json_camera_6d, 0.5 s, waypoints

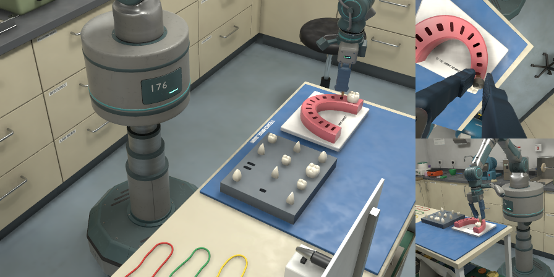R 375 -158 1488, 3 72 69, 25 -68 69, 21. Base. Camera 1767, 0 -79 -61
{"arm": {"position": [0.375, -0.158, 1.488], "rotation": [-0.967, -0.154, 0.205, 0.254, -0.677, 0.691], "gripper": 0.021}, "base": [0.000, 0.000, 0.000]}

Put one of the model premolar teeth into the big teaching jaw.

{"arm": {"position": [0.375, -0.133, 1.506], "rotation": [-0.967, -0.152, 0.206, 0.254, -0.676, 0.692], "gripper": 0.013}, "base": [0.000, 0.000, 0.000]}
